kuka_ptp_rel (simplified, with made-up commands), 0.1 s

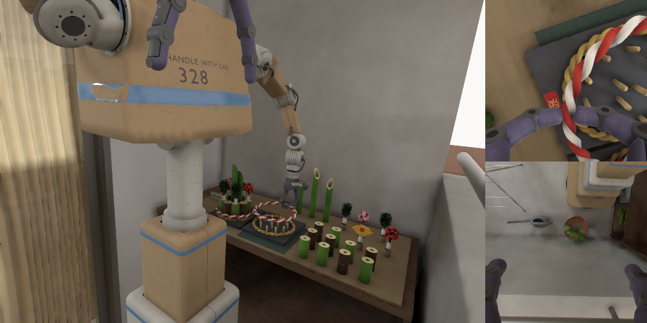R joints 141 34 -110 113 -84 42 75, 324 -249 596, 0 0 -100, 0 100 0, 126, tips 0 -74 146, 0 74 147. L joints -23 73 -44 81 -21 -6 155, 73 557 92, 0 -3 -100, -26 -97 2, 8, tips 0 15 129, 0 -10 130. Torso joints 734. Base. Camera 533 -480 560, -56 80 -23, 81 59 5

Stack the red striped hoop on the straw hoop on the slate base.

L: PTP_REL {A1 1.08, A2 -1.85, A3 -0.23, A4 -2.56, A5 -0.28, A6 0.61, A7 -1.41}
L: GRIP(0.0)
